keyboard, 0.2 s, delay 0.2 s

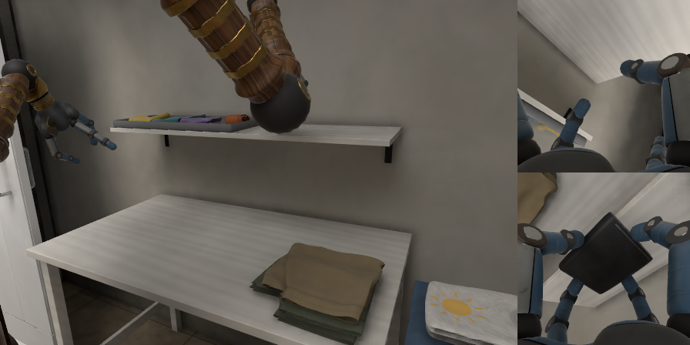R 57 63 1061, 15 94 30, 43 -33 84, 84, tips 0 -49 178, 61 0 178, 0 54 178, -62 0 178. L -581 197 1121, 27 85 46, -35 53 -77, 69, tips 0 44 179, 146 0 157, 0 -45 179, -146 0 158. Base. Camera 545, -1 25 97, 100 3 0

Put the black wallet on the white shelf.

R> d18 f1 w23 k3 j2 x15
